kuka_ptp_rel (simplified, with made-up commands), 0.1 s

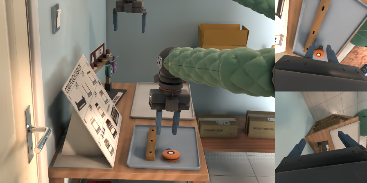R joints 111 56 -102 92 -79 94 -50, 831 -419 226, 0 0 -100, -100 9 0, 110. L joints 111 60 -114 126 91 -76 -11, 638 265 66, 6 -2 -100, -97 -24 -5, 37. Torso joints 469. Camera 597 1504 611, 10 -94 -33, -99 -10 1

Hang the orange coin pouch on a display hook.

L: PTP_REL {A1 -0.28, A2 0.27, A3 -0.22, A4 -0.15, A5 0.01, A6 -0.49, A7 -0.85}
